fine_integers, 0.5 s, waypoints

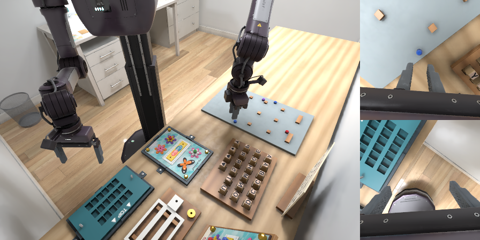R 518 -104 110, 17 -6 -98, -1 -100 6, 110. L 296 432 71, 0 -1 -100, 99 10 0, 26. Base. Camera 876 243 646, -69 -4 -72, 0 100 -5
51835,-10353,11013,30732,-41,2662,11000,29587,43180,7126,20997,23313,-83,2587,0,0,0

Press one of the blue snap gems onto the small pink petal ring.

51895,-10377,10967,30731,-43,2656,11000,29083,44805,5061,21009,23339,-49,2587,11,-6,0
